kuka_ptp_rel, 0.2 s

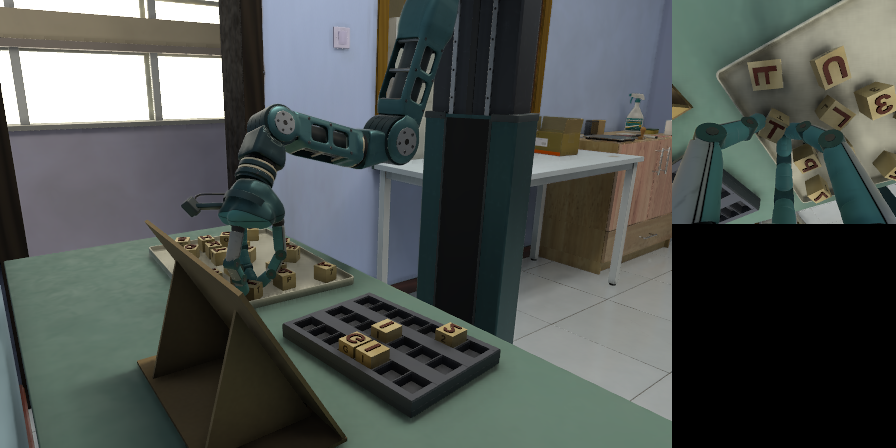R joints 7 13 92 20 -70 150, 518 -19 34, 0 0 -100, -93 -37 0, 18, tips 0 -33 153, 8 5 152, -8 5 153. Torso joints 701. Base. Camera 960 600 332, -69 -68 -27, -70 71 1

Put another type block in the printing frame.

PTP_REL {A1 0.00, A2 0.18, A3 1.49, A4 -0.19, A5 -1.57, A6 0.58}
GRIP(3.0)
